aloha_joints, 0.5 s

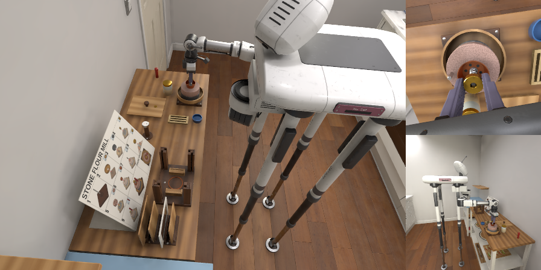R joints 111 94 -89 105 -86 90 167, 495 -421 146, -1 0 -100, -11 99 0, 28. Torso joints 663. Base. Camera 387 745 1073, 1 -63 -77, -100 -8 5
[1.942, 1.636, -1.556, 1.833, -1.505, 1.573, 2.920, 0.26, 0.663, 0.000, 0.000, 0.000]

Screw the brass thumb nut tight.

[1.943, 1.632, -1.555, 1.834, -1.502, 1.571, 2.873, 0.39, 0.663, 0.000, 0.000, 0.000]
